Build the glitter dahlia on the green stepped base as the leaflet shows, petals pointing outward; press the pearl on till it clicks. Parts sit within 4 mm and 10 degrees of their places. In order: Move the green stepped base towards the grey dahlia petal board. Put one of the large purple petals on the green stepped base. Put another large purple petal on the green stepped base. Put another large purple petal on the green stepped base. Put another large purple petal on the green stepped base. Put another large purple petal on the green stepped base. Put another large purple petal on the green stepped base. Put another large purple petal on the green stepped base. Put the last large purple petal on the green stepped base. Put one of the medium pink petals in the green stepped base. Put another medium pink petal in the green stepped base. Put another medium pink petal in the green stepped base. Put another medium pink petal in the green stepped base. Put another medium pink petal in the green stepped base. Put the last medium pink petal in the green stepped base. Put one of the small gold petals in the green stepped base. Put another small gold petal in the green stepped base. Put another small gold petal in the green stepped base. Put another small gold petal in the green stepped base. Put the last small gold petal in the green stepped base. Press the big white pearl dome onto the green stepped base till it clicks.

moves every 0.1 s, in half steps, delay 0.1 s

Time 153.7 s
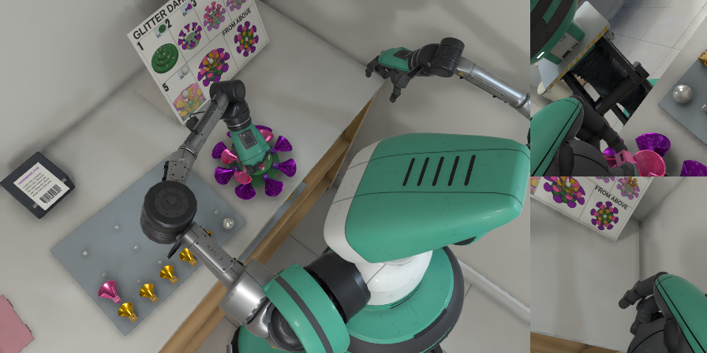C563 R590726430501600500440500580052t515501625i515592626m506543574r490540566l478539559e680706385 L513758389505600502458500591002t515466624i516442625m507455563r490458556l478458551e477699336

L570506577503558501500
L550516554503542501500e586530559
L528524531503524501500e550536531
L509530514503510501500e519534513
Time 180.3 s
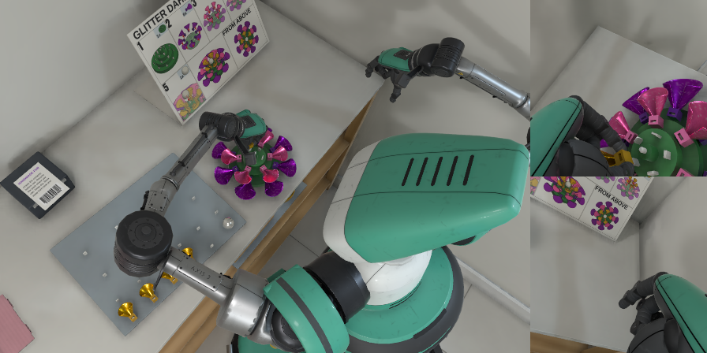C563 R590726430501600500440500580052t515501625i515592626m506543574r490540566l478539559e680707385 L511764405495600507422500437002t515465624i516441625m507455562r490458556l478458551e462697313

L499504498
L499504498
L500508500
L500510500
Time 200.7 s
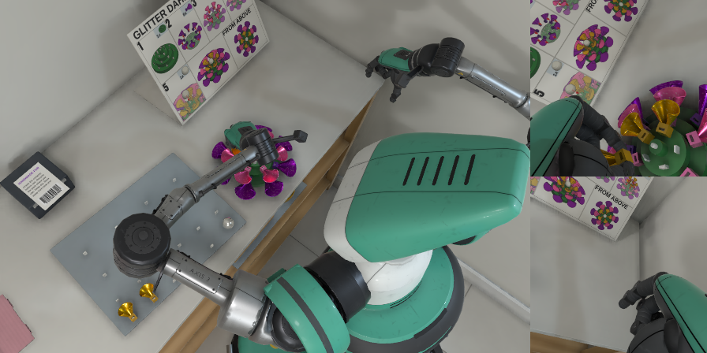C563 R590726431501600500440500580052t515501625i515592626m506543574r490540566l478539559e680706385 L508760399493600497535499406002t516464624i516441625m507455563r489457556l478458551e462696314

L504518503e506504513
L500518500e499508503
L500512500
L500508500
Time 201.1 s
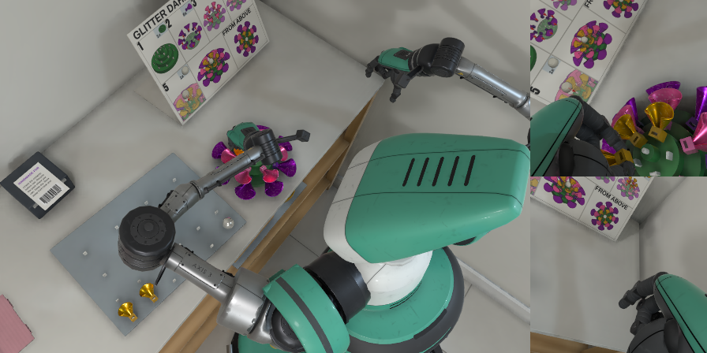C563 R590726430501600500440500580052t515501625i515592626m506543574r490540566l478539559e680706385 L509764399493600497536499407002t516464624i516441625m507455563r489457556l478458551e463698316

hold
hold
hold
L499500498503500496500
L498502496504498494500
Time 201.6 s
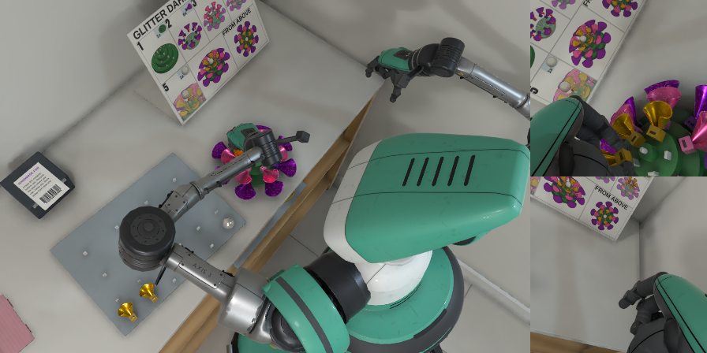C563 R590726431501600500440500580052t515501625i515592626m506543574r490540566l478539559e680706385 L509764399494600498536500407002t516464624i516441625m507455563r489457556l478458551e463698316

L497504495504498494500
L498504496
L499506498
L500510500
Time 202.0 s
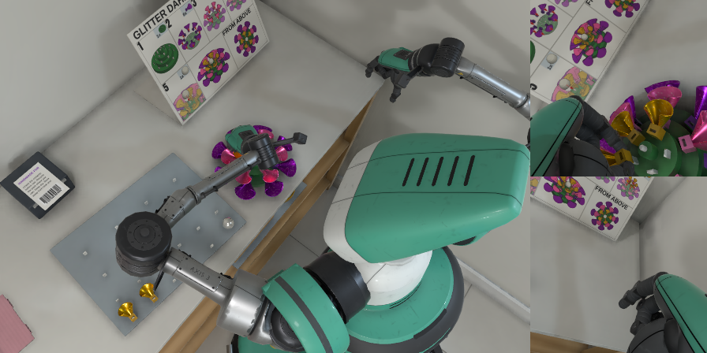C563 R590726430501600500440500580052t515501625i515592626m506543574r490540566l478539559e680706385 L509765399497600499537500407002t516464624i516441625m507455563r489457556l478458551e462699314

L502514499
L502514499
L500514500
L500514500
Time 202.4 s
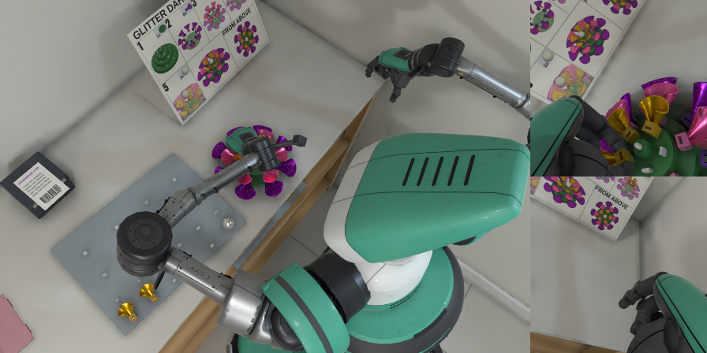C563 R590726431501600500440500580052t515501625i515592626m506543574r490540566l478539559e680706385 L509768399497600499537500407002t516464624i516441625m507455563r489457556l478458551e462701315

L500510500
hold
hold
hold
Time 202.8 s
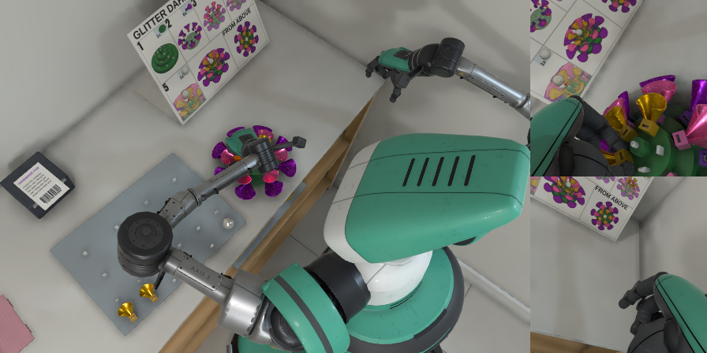C563 R590726430501600500440500580052t515501625i515592626m506543574r490540566l478539559e680706385 L509769399497600499537500407002t516464624i516441625m507455563r489457556l478458551e462701315

hold
hold
Lt501491497
Lt500496499i500505499
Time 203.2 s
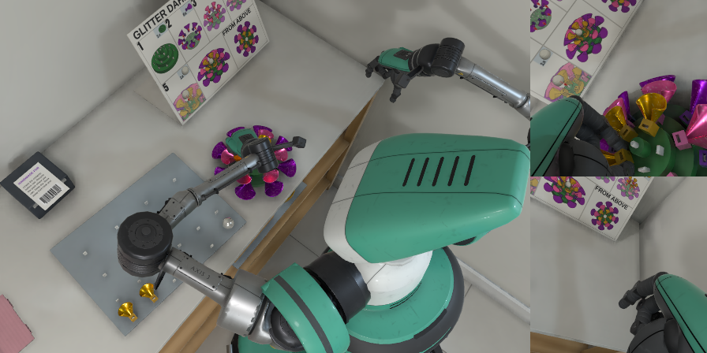C563 R590726430501600500440500580052t515501625i515592626m506543574r490540566l478539559e680706385 L509769399497600499537500407002t516464624i516441625m507455563r489457556l478458551e462701315

Lt500501500i500499500
Li500499500
Lt500502500i500498500
Lt500502500i500498500
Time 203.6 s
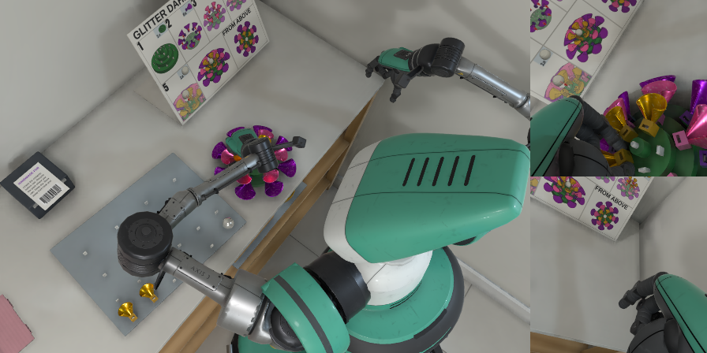C563 R590726430501600500440500580052t515501625i515592626m506543574r490540566l478539559e680706385 L509769399497600499537500407004t515466624i516439625m507455563r489457556l478458551e462701315

Lt500502500
Lt500502500
Lt500503500
L500496500
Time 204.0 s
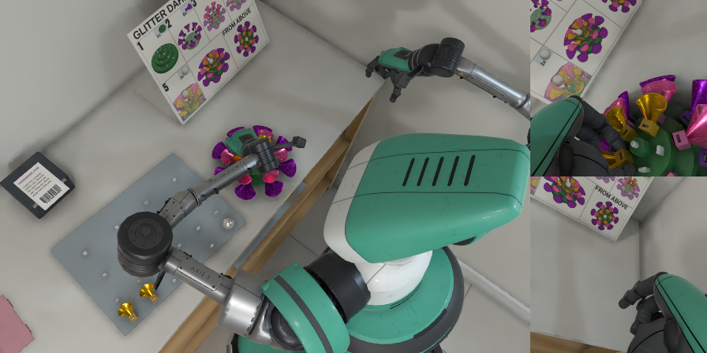C563 R590726430501600500440500580052t515501625i515592626m506543574r490540566l478539559e680706385 L509769399497600499537500407006t515467624i516438625m507455563r489457556l478458551e462701315

L500490500i499498500
L500478500m500500502r500501501l500501501
L500470500i499500500r500501502e500480496
L497464495500502500500i500501500m500501507r500502506l501502505
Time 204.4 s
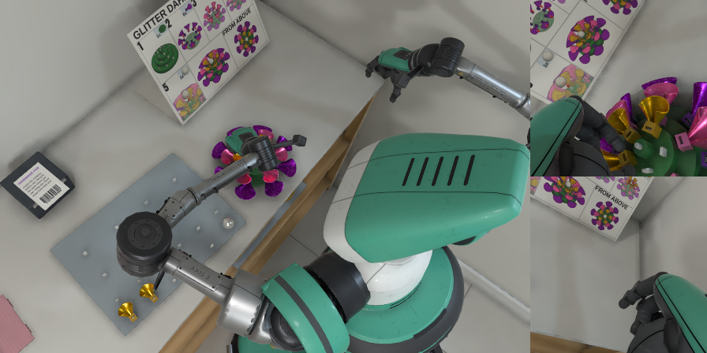C563 R590726430501600500440500580052t515501625i515592626m506543574r490540566l478539559e680706385 L509765399497600499537500407008t515469624i515436625m507455564r490458557l478459551e462699314

L495464489500504500500i500501500m500503506r500501504l501501504
L481470469500512500500m499501506r500501507l501501506
L466478443499520498500m499500505
L450486413499530498500r500501503l501501503
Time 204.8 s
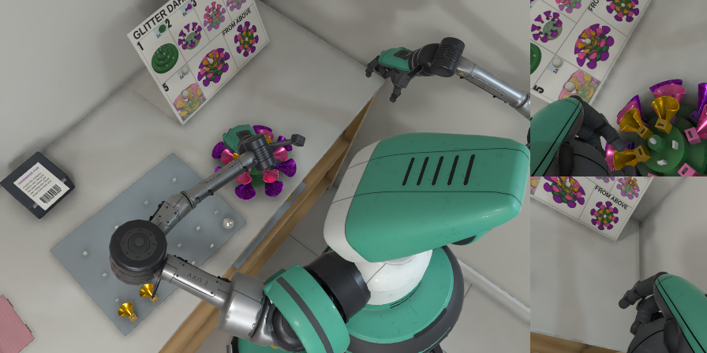C563 R590726431501600500440500580052t515501625i515592626m506543574r490540566l478539559e680706385 L505759393497600499529500404007t515469624i515437625m506457572r490459564l478461558e458697304

L438494392499536498500r500500502e475512335
L433498381499540498500l500500501
L432498380499542498500
L432504380499542498500
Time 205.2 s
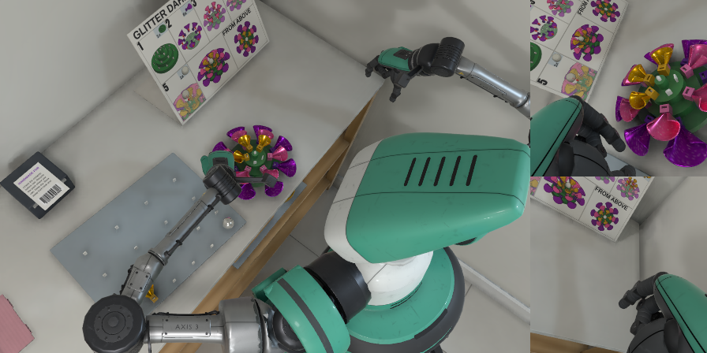C563 R590726430501600500440500580052t515501625i515592626m506543574r490540566l478539559e681705385 L492758369498600500502500400007t515469624i515437625m506457574r490459566l478461559e456702268

L430502381499542498500m500500501
L429502379499542498500e573548361
L429500379497544499500e577548388
L429502379497544499500
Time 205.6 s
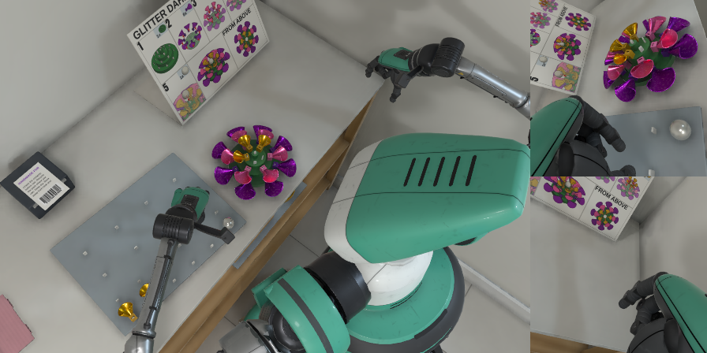C563 R590726430501600500440500580052t515501625i515592626m506543574r490540566l478539559e680706385 L477759345498600501472500404007t515469624i515437625m506457574r490459566l478461560e470712238

L430500381497544499500
L429502379496542497500
L430500381496542497500e539522470
L435506391495538498500
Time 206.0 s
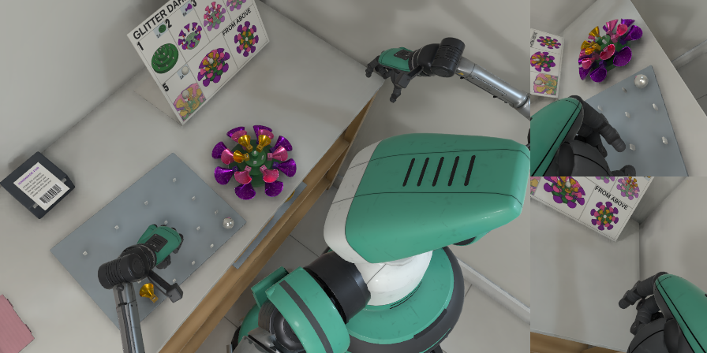C563 R590726430501600500440500580052t515501625i515592626m506543574r490540566l478539559e680706385 L463759320500600502445501416007t515469624i515437625m506457574r490459566l478461560e483718226

L445514409496534500500
L463524436496524500500
L478534464497514499500
L490542485
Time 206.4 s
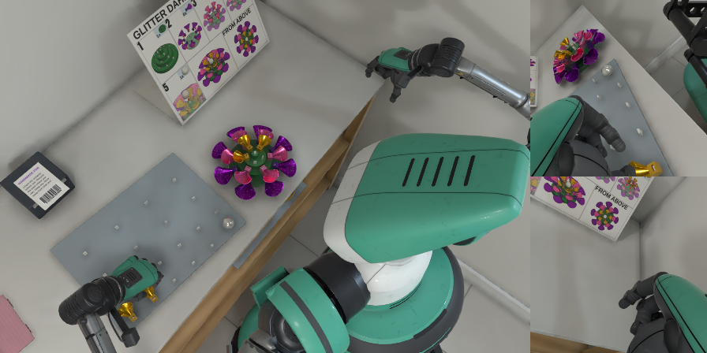C563 R590726430501600500440500580052t515501625i515592626m506543574r490540566l478539559e680706385 L455763307500600501431501427007t515469624i515437625m506457574r490459566l478461560e485719225

L497542495
L499536498
L500526500
L500514500
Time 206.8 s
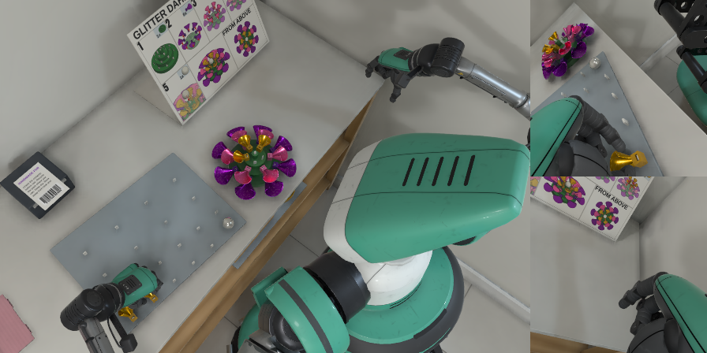C563 R590726430501600500440500580052t515501625i515592626m506543574r490540566l478539559e680706385 L454771306500600500431500428007t515469624i515437625m506457574r490459566l478461560e485718225

hold
hold
L505508502t500503500i500498500
L508518503e501508502
L508526503498500501500i500498500
